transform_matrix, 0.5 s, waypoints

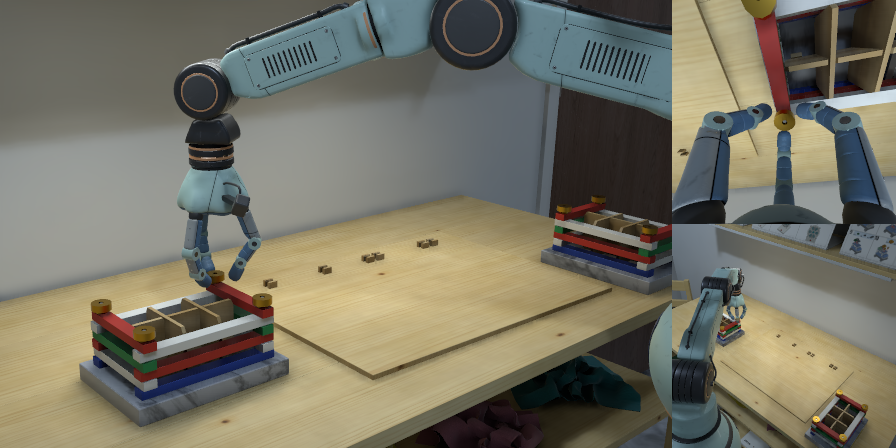R 548 415 114, -1 -1 -100, 65 76 -1, 34, tips 0 -25 146, 22 12 147, -22 13 146. Base. Camera -397 1043 514, 71 -64 -28, -67 -75 1
matrix: -0.757 0.654 -0.006 0.548 0.654 0.757 -0.011 0.415 -0.003 -0.012 -1.000 0.114; gripper: 0.034; thumb: 0.000 -0.025 0.146; index: 0.022 0.012 0.147; middle: -0.022 0.013 0.146
base: 0.000 0.000 0.000

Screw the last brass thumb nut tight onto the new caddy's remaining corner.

matrix: -0.889 -0.459 0.000 0.548 -0.459 0.889 -0.008 0.414 0.003 -0.007 -1.000 0.114
